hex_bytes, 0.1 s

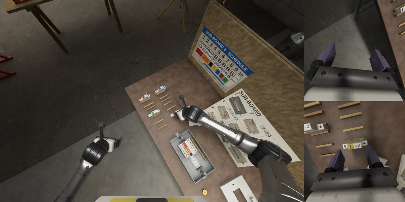R 186 777 221, -20 92 33, 87 0 50, 60. L -233 716 48, 6 90 42, 99 0 -13, 94. Base. Head 0 69. Camera 890, 0 93 36, 100 0 0

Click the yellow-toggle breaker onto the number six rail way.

7D180087B8008008005DB800800800800800800000800800800800800
